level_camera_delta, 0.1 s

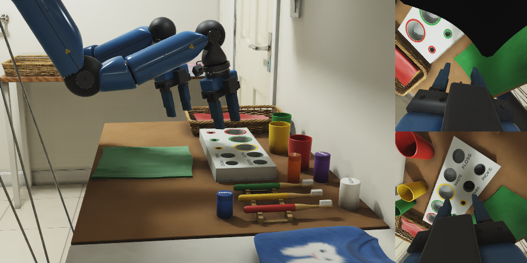R 77 321 1243, 21 98 3, -68 16 -71, 51. L -53 321 1367, 19 98 0, -69 13 -72, 51. Base. Camera 447, 0 27 96, 100 0 0

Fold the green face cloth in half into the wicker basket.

R474504492499512503503 L488504505500512503503 B500500500
